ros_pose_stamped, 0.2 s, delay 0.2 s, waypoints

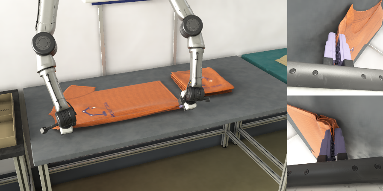R -193 -316 828, 70 1 -71, -71 -1 -70, 4. L -205 309 828, 70 1 -72, 72 2 70, 5. Base. Camera -1640 406 1718, 84 -29 -46, -33 -94 -1
right_pose: {position: {x: -0.1928, y: -0.3156, z: 0.8278}, orientation: {x: -0.660, y: 0.649, z: -0.265, w: 0.270}}
right_gripper: {position: 0.0039}
left_pose: {position: {x: -0.2046, y: 0.3093, z: 0.8285}, orientation: {x: 0.648, y: 0.663, z: 0.267, w: 0.263}}
left_gripper: {position: 0.0048}
base: {forward: 0.0000, left: 0.0000, turn_left: 0.000}

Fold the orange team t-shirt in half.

right_pose: {position: {x: -0.1930, y: -0.3157, z: 0.8280}, orientation: {x: -0.660, y: 0.649, z: -0.266, w: 0.270}}
right_gripper: {position: 0.0279}
left_pose: {position: {x: -0.2047, y: 0.3097, z: 0.8286}, orientation: {x: 0.647, y: 0.663, z: 0.268, w: 0.263}}
left_gripper: {position: 0.0254}
base: {forward: -0.0001, left: -0.0002, turn_left: 0.000}
